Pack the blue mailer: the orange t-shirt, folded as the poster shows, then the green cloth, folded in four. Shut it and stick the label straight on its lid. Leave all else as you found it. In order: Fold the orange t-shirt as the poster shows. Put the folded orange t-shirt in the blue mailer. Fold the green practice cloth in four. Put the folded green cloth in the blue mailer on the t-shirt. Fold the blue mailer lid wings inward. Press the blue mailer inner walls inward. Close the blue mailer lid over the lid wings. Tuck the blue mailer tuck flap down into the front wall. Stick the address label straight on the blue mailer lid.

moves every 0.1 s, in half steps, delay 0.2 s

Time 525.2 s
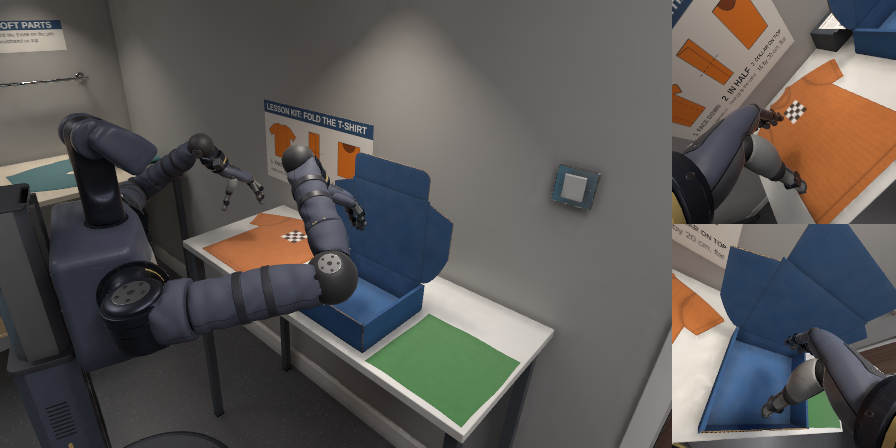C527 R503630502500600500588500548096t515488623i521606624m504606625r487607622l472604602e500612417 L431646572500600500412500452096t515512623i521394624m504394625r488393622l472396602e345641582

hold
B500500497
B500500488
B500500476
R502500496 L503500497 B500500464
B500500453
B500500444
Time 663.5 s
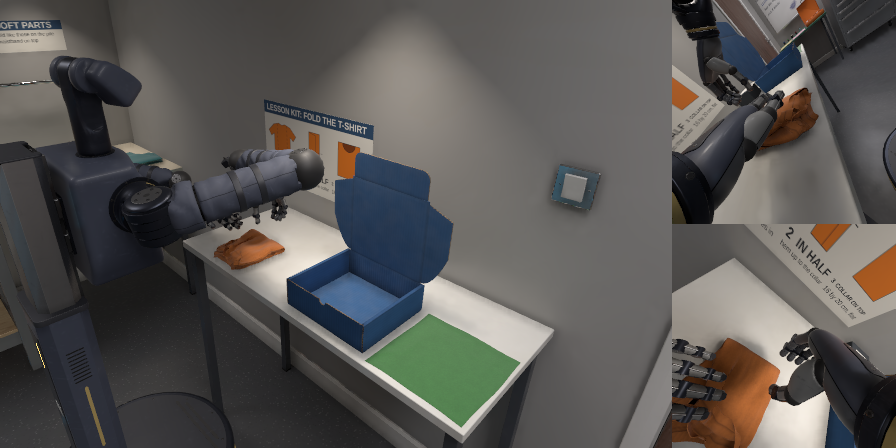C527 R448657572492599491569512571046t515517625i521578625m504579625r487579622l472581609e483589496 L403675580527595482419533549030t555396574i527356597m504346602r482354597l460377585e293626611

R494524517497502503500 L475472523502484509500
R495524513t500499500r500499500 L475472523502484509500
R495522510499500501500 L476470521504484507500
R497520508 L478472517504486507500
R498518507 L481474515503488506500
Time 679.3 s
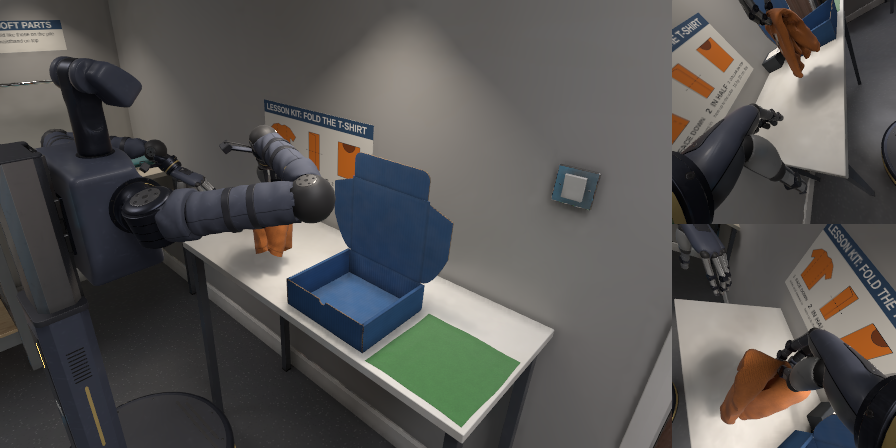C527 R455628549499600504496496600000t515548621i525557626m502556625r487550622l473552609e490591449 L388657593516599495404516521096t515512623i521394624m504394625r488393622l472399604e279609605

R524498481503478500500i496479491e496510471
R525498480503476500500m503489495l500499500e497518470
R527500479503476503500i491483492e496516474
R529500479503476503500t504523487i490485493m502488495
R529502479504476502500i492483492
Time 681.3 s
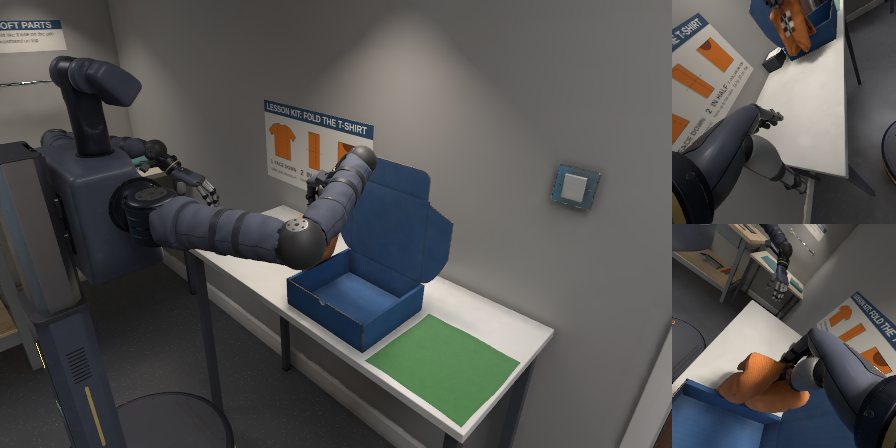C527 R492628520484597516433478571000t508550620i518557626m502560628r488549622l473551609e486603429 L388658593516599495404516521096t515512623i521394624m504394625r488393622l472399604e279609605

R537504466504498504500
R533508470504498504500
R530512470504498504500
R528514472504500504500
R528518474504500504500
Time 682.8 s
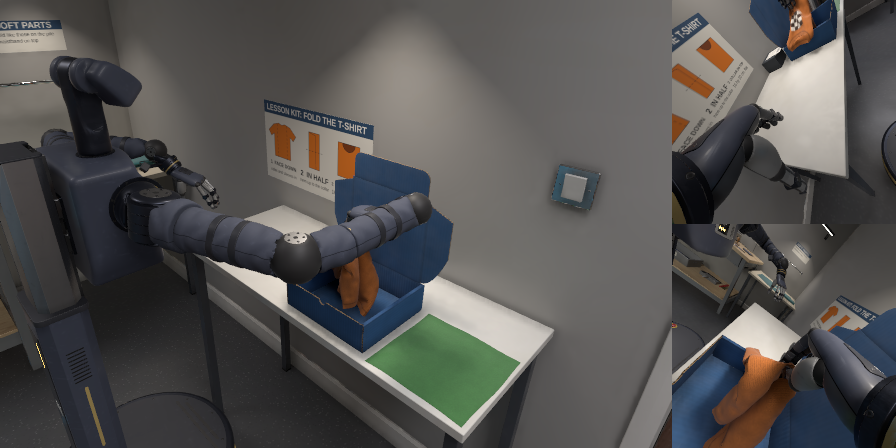C527 R514640500473593527435462566000t508550620i518557626m502560628r488549622l473551609e484608426 L388657593516599495404516521096t515512623i521394624m504394625r488393622l472399604e279609605

hold
hold
hold
hold
hold
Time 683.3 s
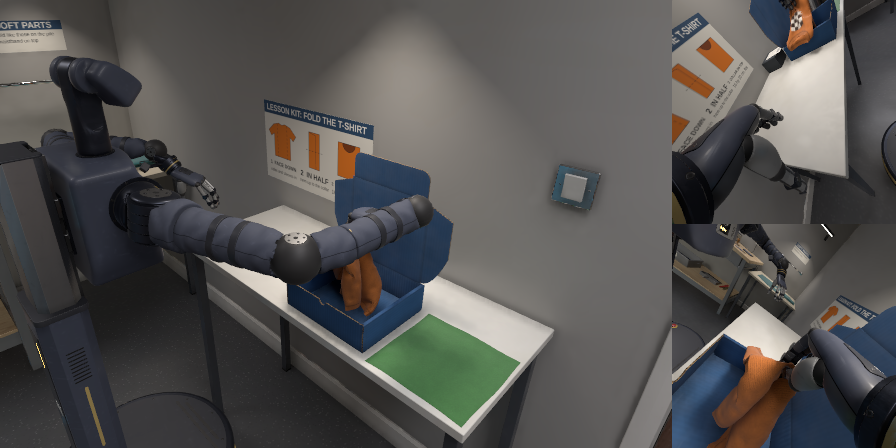C527 R514640500473593526435462566000t508550620i518557626m502560628r488549622l473551609e484608426 L388657593516599495404516521096t515512623i521394624m504394625r488393622l472399604e279609605

hold
hold
hold
hold
hold
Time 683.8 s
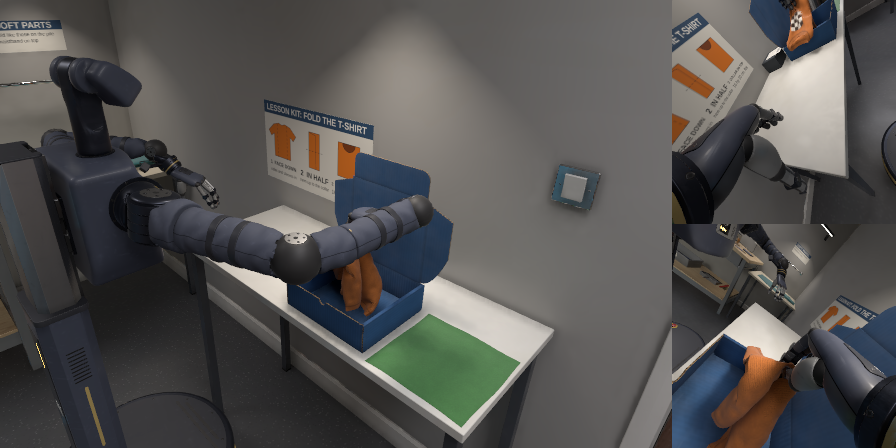C527 R514640500473593526435462566000t508550620i518557626m502560628r488549622l473551609e484608426 L388657593516599495404516521096t515512623i521394624m504394625r488393622l472399604e279609605

hold
hold
hold
hold
hold
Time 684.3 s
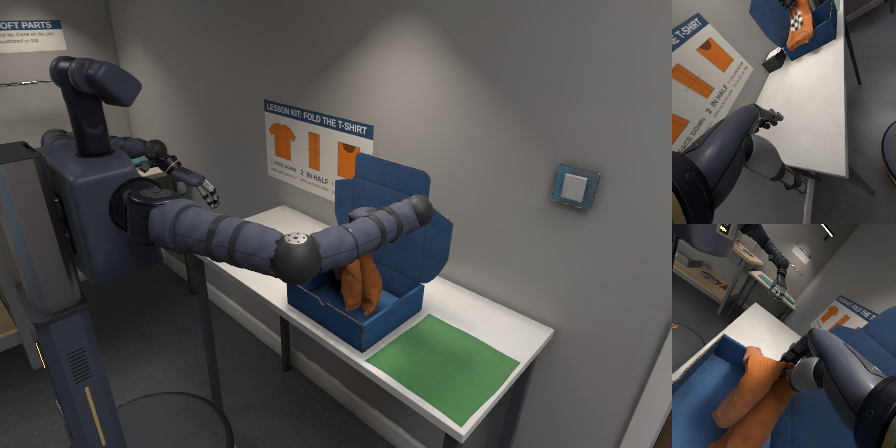C527 R514640500473593526435462566000t508550620i518557626m502560628r488549622l473551609e484608426 L388657593516599495404516521096t515512623i521394624m504394625r488393622l472399604e279609605

hold
hold
hold
hold
hold
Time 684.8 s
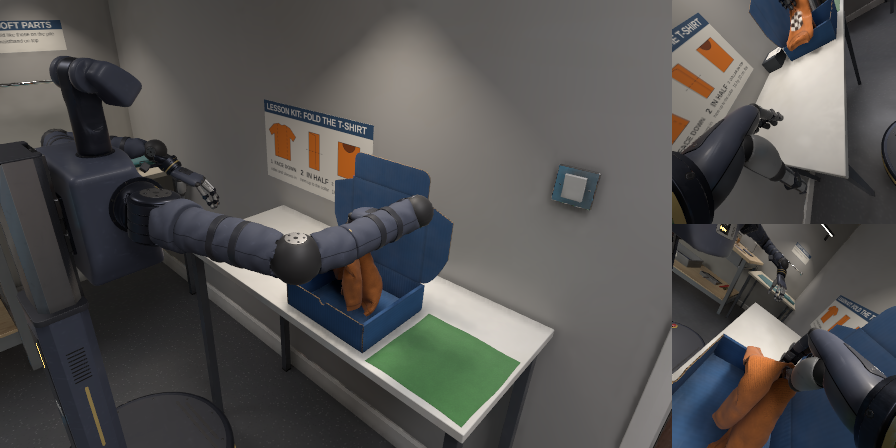C527 R514640500473593526435462566000t508550620i518557626m502560628r488549622l473551609e484608426 L388657593516599495404516521096t515512623i521394624m504394625r488393622l472399604e279609605

hold
R491498508
R484496518
R478494523
R473494527e500492497
R470494527
R469492528
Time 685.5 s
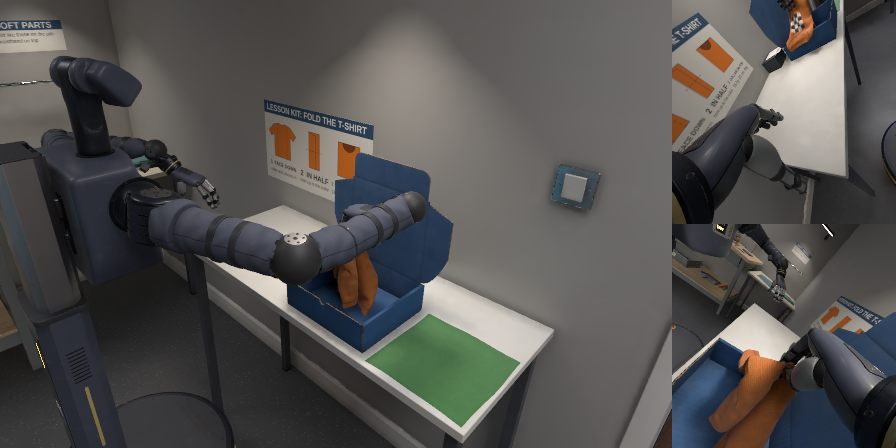C527 R509639505473593526435463566000t508550620i518557626m502560628r488549622l473551609e484607426 L388657593516599495404516521096t515512623i521394624m504394625r488393622l472399604e279609605

R467494532
R464494535
R461494538501498499500
R460494539
R458494540500500500500
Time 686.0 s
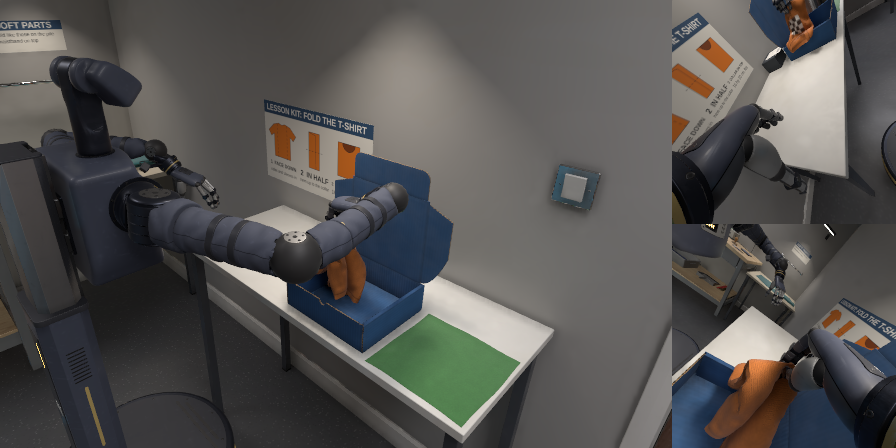C527 R500638514474593526434463565000t508550620i518557626m502560628r488549622l473551609e484607426 L388657593516599495404516521096t515512623i521394624m504394625r488393622l472399604e279609605

R457496542
R457496545499500499500e506494513
R455496546
R454496544499500499500
R454498544497500497500
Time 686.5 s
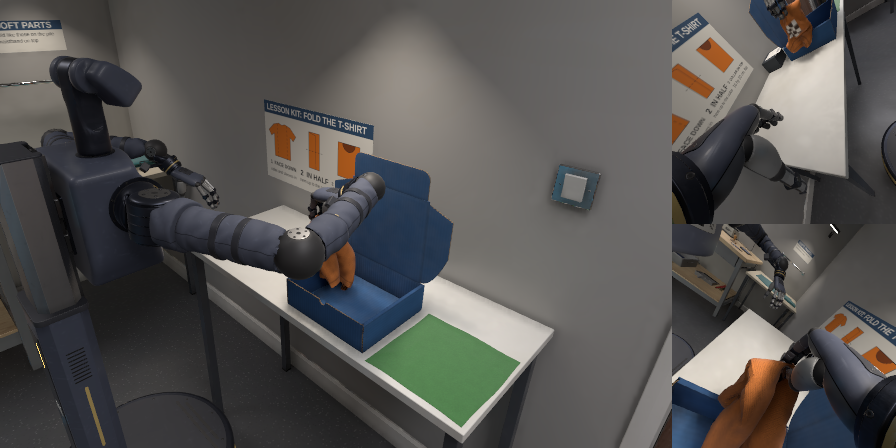C527 R487637526474593525434464566000t508550620i518557626m502560628r488549622l473551609e486606430 L388657593516599495404516521096t515512623i521394624m504394625r488393622l472399604e279609605

R454496547
R452496549500500497500
R451496547499500496500e510492529
R452496546497500497500e511488536
R454496547
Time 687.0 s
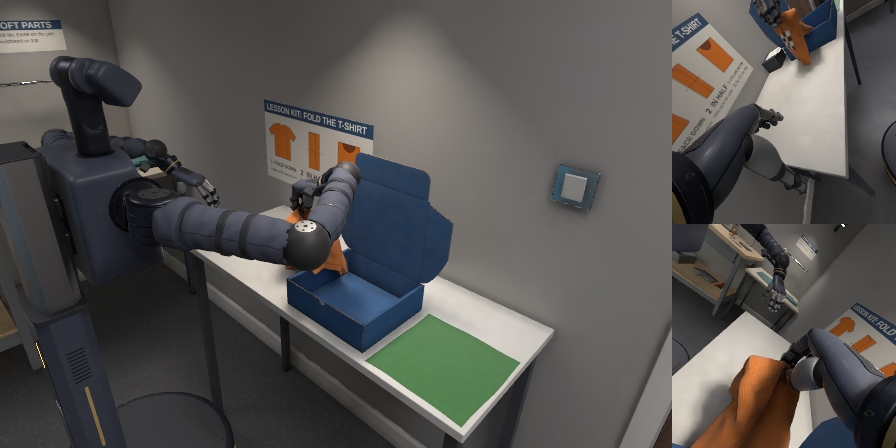C527 R474636539477595523432468566000t508550620i518557626m502560628r488549622l473551609e489606438 L388657593516599495404516521096t515512623i521394624m504394625r488393622l472399604e279609605

R454496547499500499500
R454498544497500497500
R454496544497500497500
R454494544497502497500e505482544
R455494543497502497500
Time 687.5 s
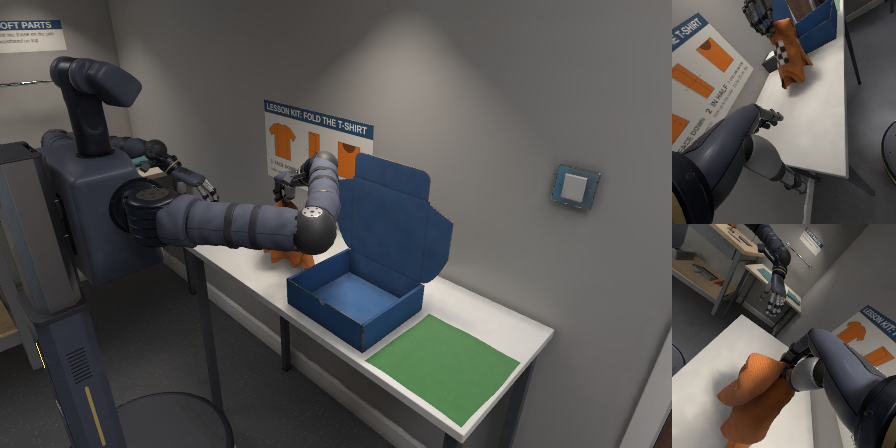C527 R462635552479596520432471567000t508550620i518557626m502560628r488549622l473551609e491604450 L388657593516599495404516521096t515512623i521394624m504394625r488393622l472399604e279609605

R458494540499500496500
R460496539499500496500
R463496536497500497500
R464494535497500497500
R466494534497500497500
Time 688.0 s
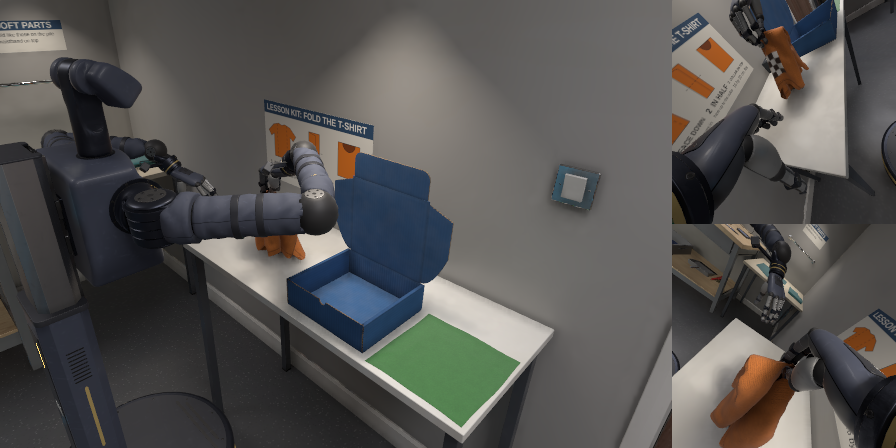C527 R450634563483597517431475568000t508550620i518557626m502560628r488549622l473551609e492600463 L388657593516599495404516521096t515512623i521394624m504394625r488393622l472399604e279609605

R467496532e495482539
R470496530499500499500
R475496526
R478496523499500499500
R479496519
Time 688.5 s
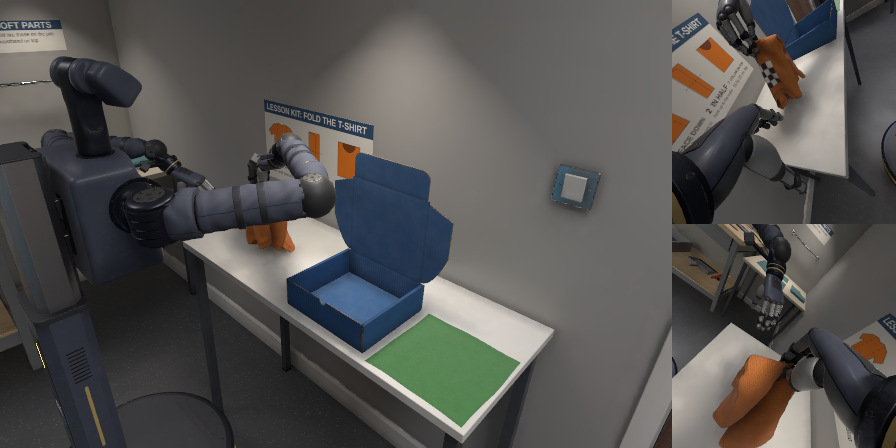C527 R442633572484598515431478569000t508550620i518557626m502560628r488549622l473551609e490596474 L388657593516599495404516521096t515512623i521394624m504394625r488393622l472399604e279609605

R488498511
hold
hold
hold
hold
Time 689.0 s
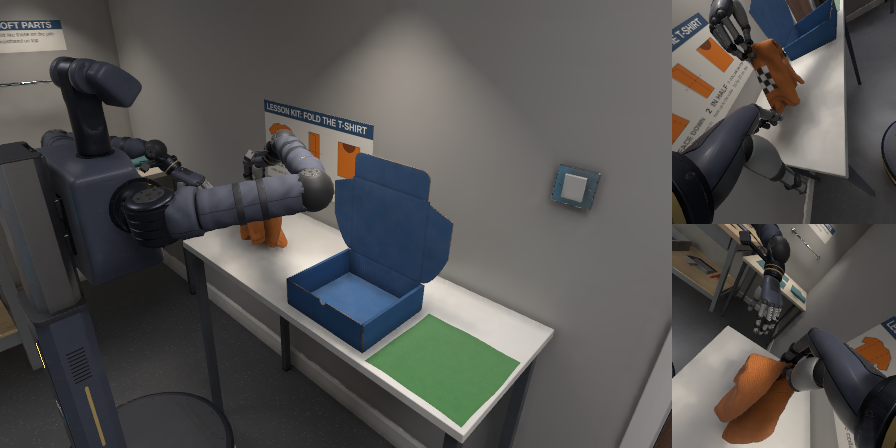C527 R439633575485598515431479569000t508550620i518557626m502560628r488549622l473551609e490595478 L388657593516599495404516521096t515512623i521394624m504394625r488393622l472399604e279609605

hold
hold
hold
hold
R500500500499500499500
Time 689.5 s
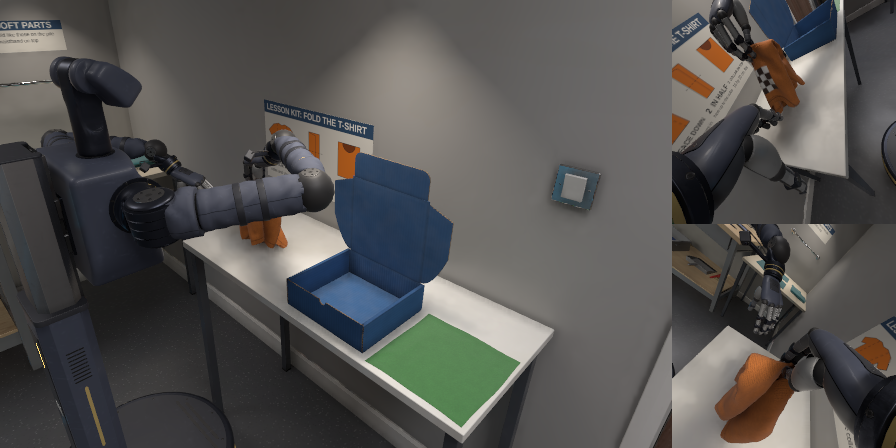C527 R439633575485598515431479569000t508550620i518557626m502560628r488549622l473551609e490595478 L388657593516599495404516521096t515512623i521394624m504394625r488393622l472399604e279609605

hold
hold
hold
hold
hold
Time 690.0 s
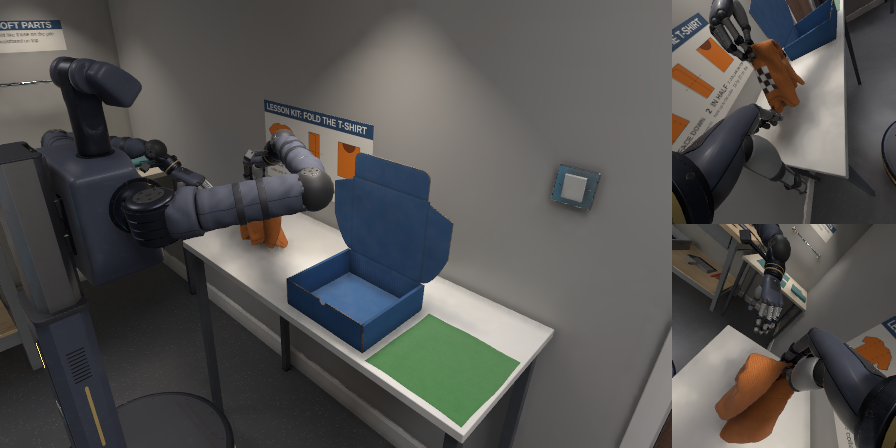C527 R439633575485598514431480569000t508550620i518557626m502560628r488549622l473551609e490595478 L388657593516599495404516521096t515512623i521394624m504394625r488393622l472399604e279609605

hold
hold
hold
hold
hold
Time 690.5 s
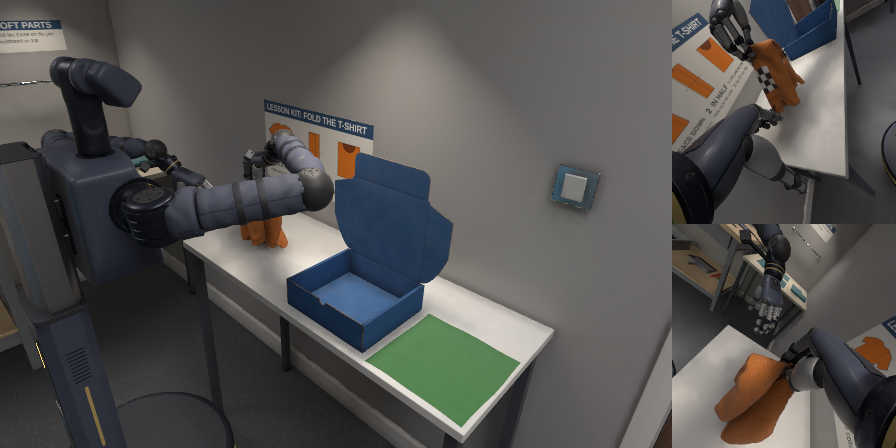C527 R439633575485598514431480569000t508550620i518557626m502560628r488549622l473551609e490595478 L388657593516599495404516521096t515512623i521394624m504394625r488393622l472399604e279609605

hold
hold
hold
hold
hold
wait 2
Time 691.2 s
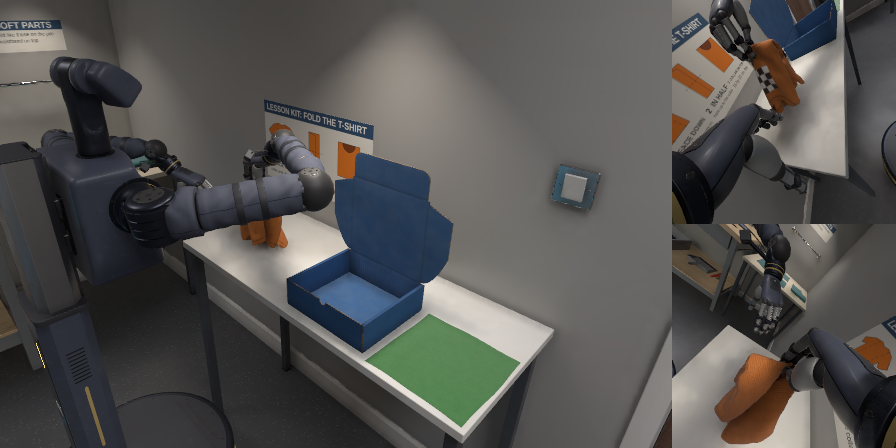C527 R439633575485598514431480569000t508550620i518557626m502560628r488549622l473551609e490595478 L388657593516599495404516521096t515512623i521394624m504394625r488393622l472399604e279609605

hold
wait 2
R513494505499488496500
R526490511496478490500
R529488514495474488500
R528490516495474488500
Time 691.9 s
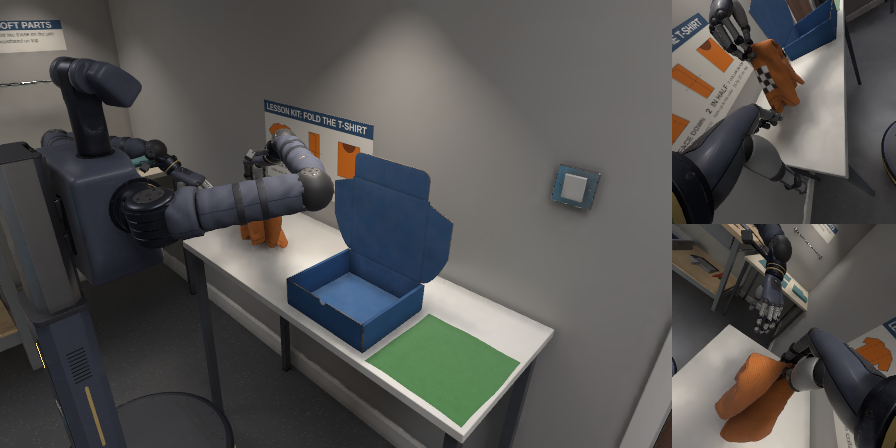C527 R441632575487598513426482565000t508550620i518557626m502560628r488549622l473551609e489595481 L388657593516599495404516521096t515512623i521394624m504394625r488393622l472399604e279609605

R528488513495474488500e485486540
R526488511495474488500
R526490511495474488500
R526492511495476488500
R526492511494476487500
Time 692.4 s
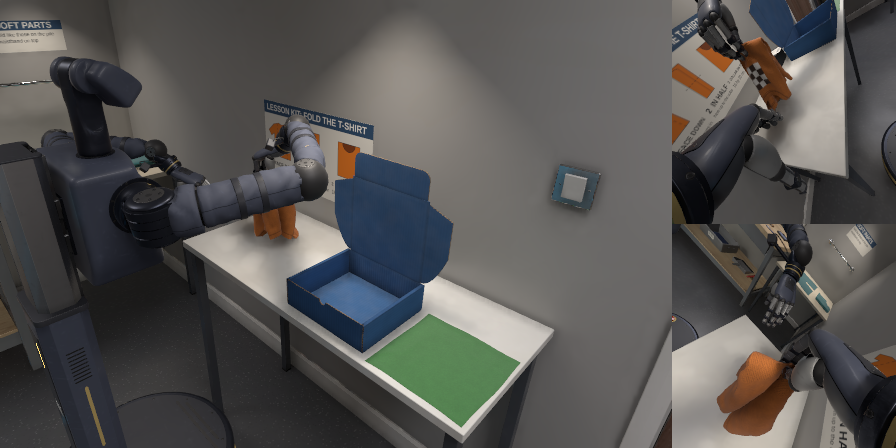C527 R449629579495600506411493545000t508550620i518557626m502560628r488549622l473551609e485593492 L388657593516599495404516521096t515512623i521394624m504394625r488393622l472399604e279609605

R526492511494474487500
R526494511495474488500
R525496510495474488500
R524498508495474488500
R524498508495476488500
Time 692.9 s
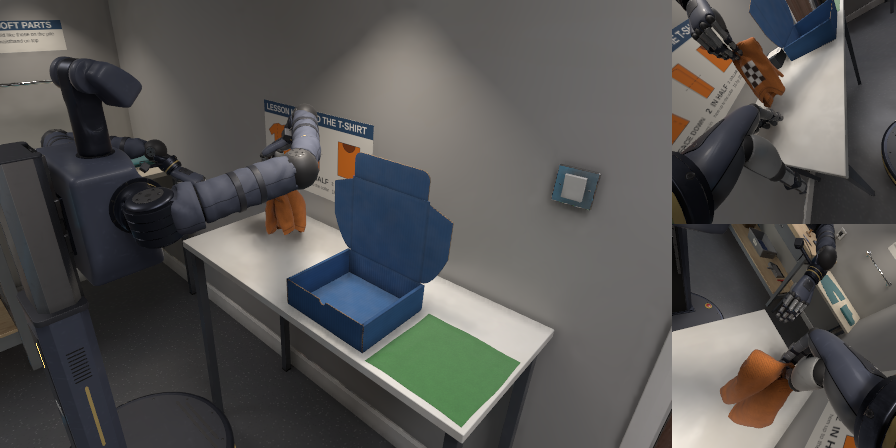C527 R457627582506600501403505522000t508550620i518557626m502560628r488549622l473551609e478591504 L388657593516599495404516521096t515512623i521394624m504394625r488393622l472399604e279609605

R526498508498476489500e474486531
R526500508502474487500e477484526
R525500507502474487500
R527502506503476489500
R529500509503476489500
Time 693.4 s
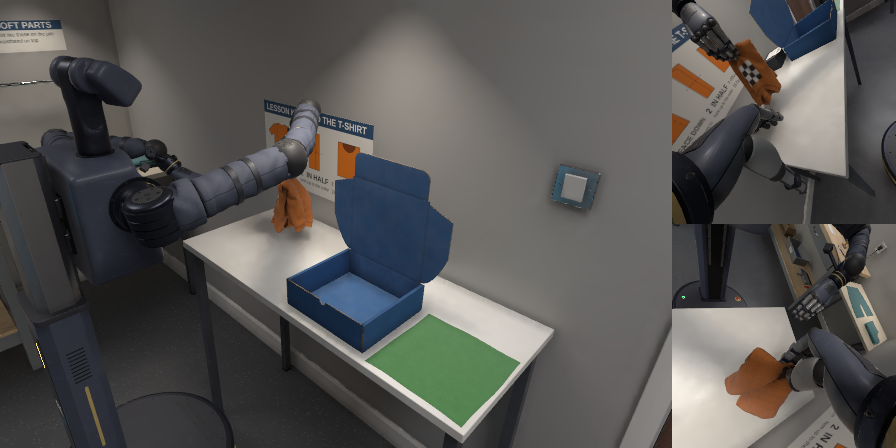C527 R464627584516599502401516497000t508550620i518557626m502560628r488549622l473551609e472588512 L388657593516599495404516521096t515512623i521394624m504394625r488393622l472399604e279609605

R531500507503474489500
R528500507503474489500
R528502507503476489500
R527502506503476489500
R525502504503474489500
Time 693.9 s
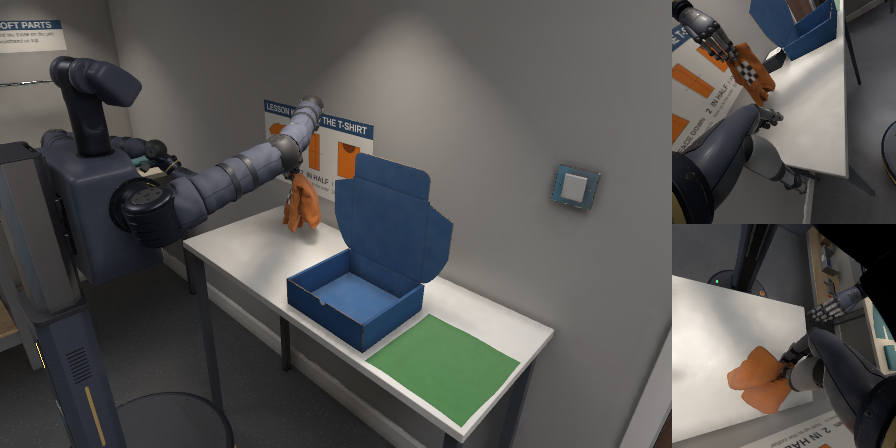C527 R473627587524596510407526475000t508550620i518557626m502560628r488549622l473551609e467587518 L388657593516599495404516521096t515512623i521394624m504394625r488393622l472399604e279609605

R522502504503474489500
R521502502503476489500
R518504502503476489500
R514504501503474489500
R511504498503474489500
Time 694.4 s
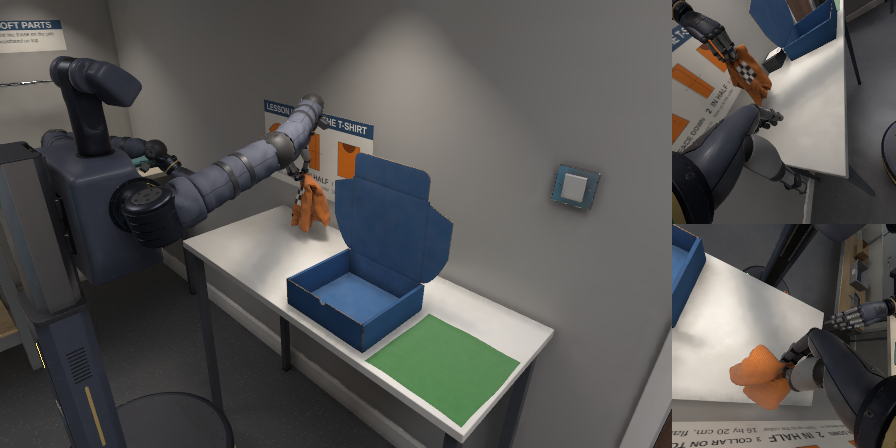C527 R480628588530593520418536455000t508550620i518557626m502560628r488549622l473551609e465587519 L388657593516599495404516521096t515512623i521394624m504394625r488393622l472399604e279609605

R507504496503476489500e512490484
R505506493502486493500e512492484
R498510491501494499500
R494516487500496500500
R491520484500496500500
